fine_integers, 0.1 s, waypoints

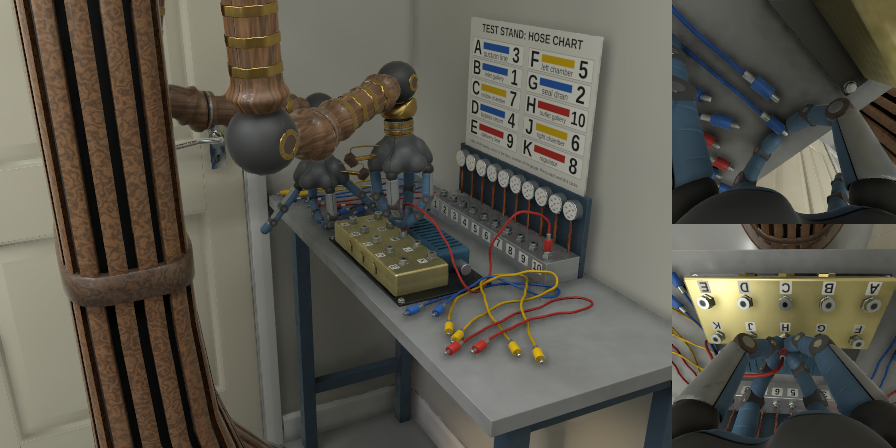R 446 -4 940, 3 -6 -100, 71 70 -2, 8, tips 0 -13 178, 13 0 178, 0 14 178, -15 -1 178. L 369 260 840, 0 0 -100, -3 -100 0, 17, tips 0 18 162, 146 0 157, 0 -18 162, -144 0 160. Camera -202 -1204 1485, 35 86 -38, 92 -39 -3
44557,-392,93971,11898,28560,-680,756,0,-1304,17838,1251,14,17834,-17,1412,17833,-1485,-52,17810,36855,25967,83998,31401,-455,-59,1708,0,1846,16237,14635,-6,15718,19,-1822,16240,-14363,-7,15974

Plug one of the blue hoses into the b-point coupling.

44481,-328,93659,11896,28596,-664,0,-100,1510,15833,-2717,4,14458,19,-2573,14553,2503,-11,14636,36903,25987,84001,31395,-456,-85,1732,0,1781,16197,14568,-10,15836,7,-1859,16288,-14666,-7,15680
